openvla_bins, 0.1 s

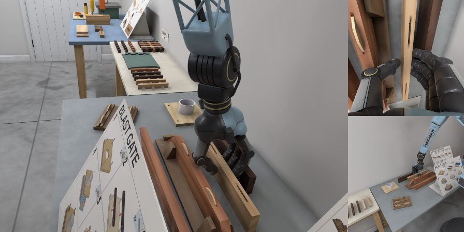R 125 124 689, 16 82 55, 95 -27 13, 25, tips 0 -25 176, 30 23 178, 0 23 179, -30 23 178. Camera 1305, 8 -86 -50

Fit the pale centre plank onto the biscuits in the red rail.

129 129 127 128 128 128 42 128 128 128 128 128 128 128 128 128 128 128 128
